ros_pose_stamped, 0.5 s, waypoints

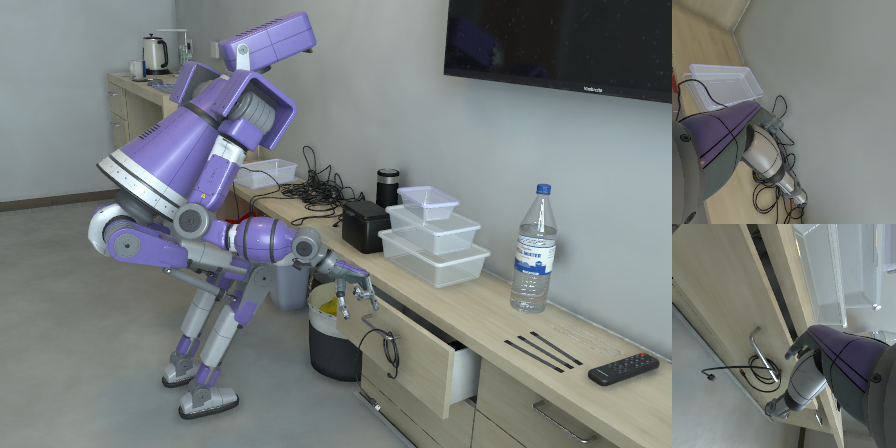R 282 -500 454, 3 -57 -82, 100 5 0, 50, tips 15 2 124, 15 91 125, 7 43 74, -10 40 66. L 439 399 775, 78 -59 -23, -48 -79 38, 96, tips 15 12 123, 21 -106 124, 4 -106 125, -13 -107 122. Camera -477 -1629 1145, 49 81 -32, 86 -51 2
right_pose: {position: {x: 0.2823, y: -0.5004, z: 0.4535}, orientation: {x: 0.656, y: 0.692, z: -0.208, w: 0.217}}
right_gripper: {position: 0.0504}
right_thumb: {thumb_x: 0.0148, thumb_y: 0.0019, thumb_z: 0.1244}
right_index: {index_x: 0.0146, index_y: 0.0914, index_z: 0.1252}
right_middle: {middle_x: 0.0066, middle_y: 0.0432, middle_z: 0.0741}
right_ring: {ring_x: -0.0101, ring_y: 0.0402, ring_z: 0.0659}
left_pose: {position: {x: 0.4395, y: 0.3992, z: 0.7753}, orientation: {x: 0.779, y: -0.095, z: 0.536, w: 0.311}}
left_gripper: {position: 0.0960}
left_thumb: {thumb_x: 0.0150, thumb_y: 0.0120, thumb_z: 0.1231}
left_index: {index_x: 0.0211, index_y: -0.1057, index_z: 0.1242}
left_middle: {middle_x: 0.0040, middle_y: -0.1062, middle_z: 0.1253}
left_ring: {ring_x: -0.0126, ring_y: -0.1069, ring_z: 0.1215}

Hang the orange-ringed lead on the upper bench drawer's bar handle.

right_pose: {position: {x: 0.2492, y: -0.5053, z: 0.4852}, orientation: {x: 0.670, y: 0.697, z: -0.159, w: 0.199}}
right_gripper: {position: 0.0572}
right_thumb: {thumb_x: 0.0147, thumb_y: -0.0040, thumb_z: 0.1244}
right_index: {index_x: 0.0146, index_y: 0.0973, index_z: 0.1253}
right_middle: {middle_x: 0.0066, middle_y: 0.0431, middle_z: 0.0739}
right_ring: {ring_x: -0.0101, ring_y: 0.0401, ring_z: 0.0654}
left_pose: {position: {x: 0.4394, y: 0.3991, z: 0.7750}, orientation: {x: 0.779, y: -0.095, z: 0.536, w: 0.311}}
